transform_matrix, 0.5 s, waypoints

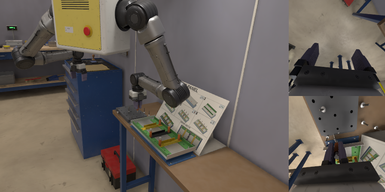R 281 -72 110, 1 0 -100, 86 -50 1, 13. L 264 411 210, 0 0 -100, 0 -100 0, 94. Base. Camera -724 -710 625, 81 48 -35, 52 -85 3
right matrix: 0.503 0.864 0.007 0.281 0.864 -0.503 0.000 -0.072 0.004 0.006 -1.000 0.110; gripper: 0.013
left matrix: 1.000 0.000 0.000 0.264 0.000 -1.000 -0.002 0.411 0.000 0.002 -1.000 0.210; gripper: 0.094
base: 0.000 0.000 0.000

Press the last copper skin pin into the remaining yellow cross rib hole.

right matrix: 0.500 0.866 -0.002 0.197 0.866 -0.500 0.001 -0.151 0.000 -0.002 -1.000 0.107; gripper: 0.000
left matrix: 1.000 0.000 0.000 0.264 0.000 -1.000 0.000 0.411 0.000 0.000 -1.000 0.211
